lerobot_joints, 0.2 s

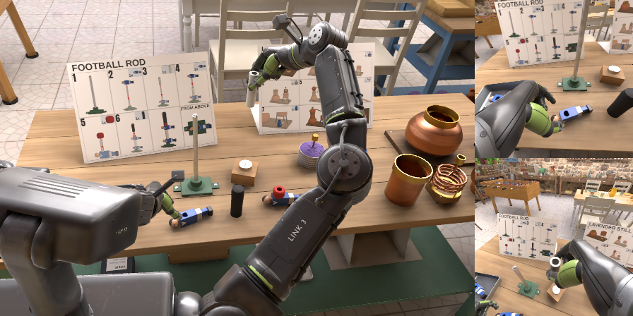R joints -45 135 62 49 140 -74 10, 579 -322 1125, -4 57 -82, 100 7 1, 3, tips 16 37 124, 16 65 124, 7 45 63, -10 43 56, -22 42 51. L joints 92 5 -89 112 46 -95 140, 429 -125 852, 20 -48 -85, -92 -40 1, 24, tips 15 -20 125, 15 -74 126, 7 -43 75, -10 -40 66, -21 -39 59. Torso joints 239. Base. Camera -266 -178 1609, 76 -11 -65, -9 -99 6
{"right_j1.pos": -45.5, "right_j2.pos": 134.7, "right_j3.pos": 61.7, "right_j4.pos": 49.4, "right_j5.pos": 140.3, "right_j6.pos": -74.4, "right_j7.pos": 10.3, "right_grip.pos": 3, "right_thumb_x.pos": 16.1, "right_thumb_y.pos": 37.2, "right_thumb_z.pos": 123.8, "right_index_x.pos": 15.8, "right_index_y.pos": 65.4, "right_index_z.pos": 124.5, "right_middle_x.pos": 6.7, "right_middle_y.pos": 44.8, "right_middle_z.pos": 62.9, "right_ring_x.pos": -10.0, "right_ring_y.pos": 43.4, "right_ring_z.pos": 55.6, "right_little_x.pos": -21.9, "right_little_y.pos": 41.7, "right_little_z.pos": 50.8, "left_j1.pos": 92.1, "left_j2.pos": 4.7, "left_j3.pos": -88.9, "left_j4.pos": 112.5, "left_j5.pos": 45.6, "left_j6.pos": -94.8, "left_j7.pos": 139.8, "left_grip.pos": 25, "left_thumb_x.pos": 15.1, "left_thumb_y.pos": -20.1, "left_thumb_z.pos": 124.6, "left_index_x.pos": 15.1, "left_index_y.pos": -74.3, "left_index_z.pos": 125.6, "left_middle_x.pos": 6.6, "left_middle_y.pos": -43.3, "left_middle_z.pos": 74.5, "left_ring_x.pos": -9.9, "left_ring_y.pos": -39.9, "left_ring_z.pos": 65.9, "left_little_x.pos": -21.3, "left_little_y.pos": -39.0, "left_little_z.pos": 59.5, "t1.pos": 239.3, "forward.pos": 0.0, "left.pos": 0.0, "turn_left.pos": 0.0}

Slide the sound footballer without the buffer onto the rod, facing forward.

{"right_j1.pos": -45.6, "right_j2.pos": 134.2, "right_j3.pos": 61.6, "right_j4.pos": 50.2, "right_j5.pos": 140.2, "right_j6.pos": -73.8, "right_j7.pos": 10.4, "right_grip.pos": 0, "right_thumb_x.pos": 17.6, "right_thumb_y.pos": 48.0, "right_thumb_z.pos": 119.8, "right_index_x.pos": 17.1, "right_index_y.pos": 55.2, "right_index_z.pos": 121.5, "right_middle_x.pos": 6.7, "right_middle_y.pos": 44.5, "right_middle_z.pos": 63.6, "right_ring_x.pos": -10.1, "right_ring_y.pos": 43.7, "right_ring_z.pos": 55.4, "right_little_x.pos": -21.5, "right_little_y.pos": 41.7, "right_little_z.pos": 50.8, "left_j1.pos": 90.6, "left_j2.pos": 3.5, "left_j3.pos": -90.4, "left_j4.pos": 110.7, "left_j5.pos": 43.7, "left_j6.pos": -93.7, "left_j7.pos": 140.1, "left_grip.pos": 25, "left_thumb_x.pos": 15.1, "left_thumb_y.pos": -20.2, "left_thumb_z.pos": 124.6, "left_index_x.pos": 15.0, "left_index_y.pos": -74.3, "left_index_z.pos": 125.6, "left_middle_x.pos": 6.6, "left_middle_y.pos": -43.3, "left_middle_z.pos": 74.6, "left_ring_x.pos": -9.9, "left_ring_y.pos": -40.1, "left_ring_z.pos": 65.2, "left_little_x.pos": -21.0, "left_little_y.pos": -39.0, "left_little_z.pos": 59.5, "t1.pos": 242.9, "forward.pos": 0.0, "left.pos": -0.1, "turn_left.pos": 0.0}
